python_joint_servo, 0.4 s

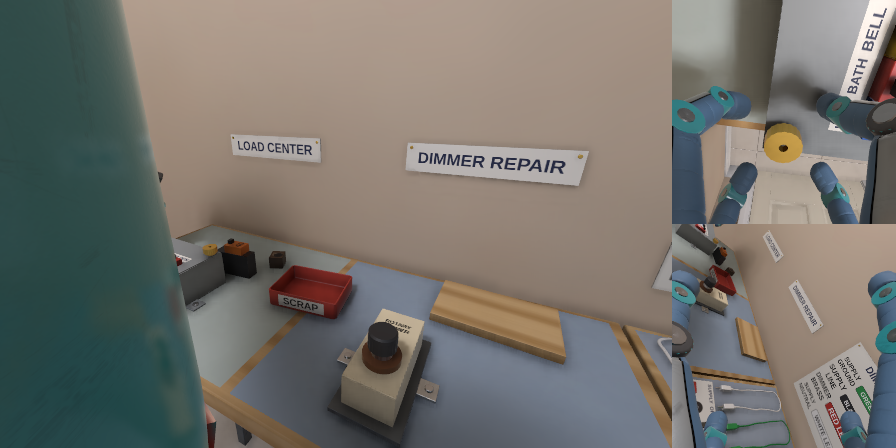R joints 19 54 -3 106 136 -70 25, 402 -236 1166, 3 100 -7, 100 -3 5, 126, tips 0 -73 123, 72 0 123, 0 72 123, -72 0 123. L joints -7 112 -73 70 -12 44 -173, 72 794 927, 0 -1 -100, -10 -99 1, 60, tips 0 36 123, 37 0 123, 0 -36 123, -36 0 123. Torso joints 519. Base. Head 58 21. Camera 125 79 1152, 50 79 -36, 85 -53 0
right.servo_j([0.335, 0.943, -0.046, 1.858, 2.377, -1.221, 0.441])
right.gripper.move(0.126)
right.move_thumb(0.000, -0.073, 0.123)
right.move_index(0.072, 0.000, 0.123)
right.move_middle(0.000, 0.072, 0.123)
right.move_ring(-0.072, 0.000, 0.123)
left.servo_j([-0.127, 1.963, -1.274, 1.218, -0.213, 0.773, -3.013])
left.gripper.move(0.060)
left.move_thumb(0.000, 0.036, 0.123)
left.move_index(0.037, 0.000, 0.123)
left.move_middle(0.000, -0.036, 0.123)
left.move_ring(-0.036, 0.000, 0.123)
torso.move(0.519)
base.move(0.000, 0.000, 0.000)
head.move(1.011, 0.367)

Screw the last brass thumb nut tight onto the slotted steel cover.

left.servo_j([-0.075, 2.123, -1.360, 1.414, -0.161, 0.632, -2.902])
left.move_thumb(0.000, 0.037, 0.123)
left.move_index(0.038, 0.000, 0.123)
